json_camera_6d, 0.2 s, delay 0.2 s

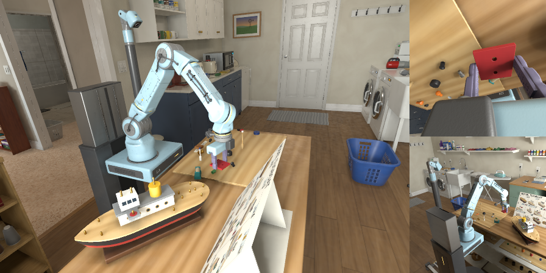R 77 92 903, 7 92 38, -66 33 -68, 53. Base. Camera 1390, -6 -92 -39
{"arm": {"position": [0.077, 0.092, 0.903], "rotation": [0.750, 0.203, -0.629, -0.657, 0.333, -0.676], "gripper": 0.053}, "base": [0.000, 0.000, 0.000]}

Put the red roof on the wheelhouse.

{"arm": {"position": [0.009, 0.061, 0.835], "rotation": [0.895, 0.110, -0.431, -0.439, 0.377, -0.815], "gripper": 0.043}, "base": [0.000, 0.000, 0.000]}
